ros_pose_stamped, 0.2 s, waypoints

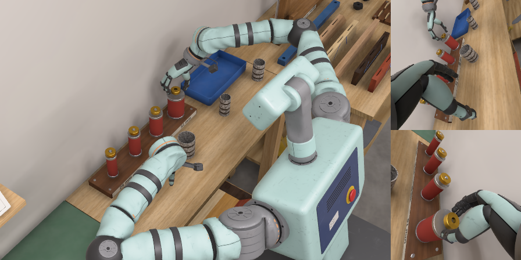R 617 -200 135, 3 -1 -100, 63 77 1, 40, tips 12 13 104, 17 66 105, 4 66 105. L 419 102 162, 0 0 -100, -65 76 0, 69, tips 12 2 104, 18 -80 106, 3 -80 106. Base. Camera -167 884 1350, 38 -58 -72, -82 -57 3
right_pose: {position: {x: 0.6171, y: -0.1998, z: 0.1350}, orientation: {x: 0.337, y: 0.942, z: -0.001, w: 0.015}}
right_gripper: {position: 0.0401}
right_thumb: {thumb_x: 0.0125, thumb_y: 0.0133, thumb_z: 0.1042}
right_index: {index_x: 0.0174, index_y: 0.0661, index_z: 0.1054}
right_middle: {middle_x: 0.0038, middle_y: 0.0659, middle_z: 0.1055}
left_pose: {position: {x: 0.4188, y: 0.1021, z: 0.1625}, orientation: {x: -0.345, y: 0.939, z: -0.001, w: 0.002}}
left_gripper: {position: 0.0693}
left_thumb: {thumb_x: 0.0124, thumb_y: 0.0020, thumb_z: 0.1043}
left_index: {index_x: 0.0178, index_y: -0.0797, index_z: 0.1057}
left_middle: {middle_x: 0.0032, middle_y: -0.0800, middle_z: 0.1055}
base: {forward: 0.0000, left: 0.0000, turn_left: 0.000}

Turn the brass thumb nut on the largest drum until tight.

right_pose: {position: {x: 0.6172, y: -0.2020, z: 0.1342}, orientation: {x: 0.147, y: 0.989, z: 0.003, w: 0.012}}
right_gripper: {position: 0.0267}
right_thumb: {thumb_x: 0.0129, thumb_y: 0.0202, thumb_z: 0.1037}
right_index: {index_x: 0.0174, index_y: 0.0611, index_z: 0.1049}
right_middle: {middle_x: 0.0038, middle_y: 0.0625, middle_z: 0.1050}
left_pose: {position: {x: 0.4192, y: 0.1021, z: 0.1622}, orientation: {x: -0.345, y: 0.939, z: 0.000, w: 0.001}}
left_thumb: {thumb_x: 0.0124, thumb_y: 0.0019, thumb_z: 0.1044}
left_index: {index_x: 0.0178, index_y: -0.0799, index_z: 0.1056}
left_middle: {middle_x: 0.0033, middle_y: -0.0798, middle_z: 0.1055}
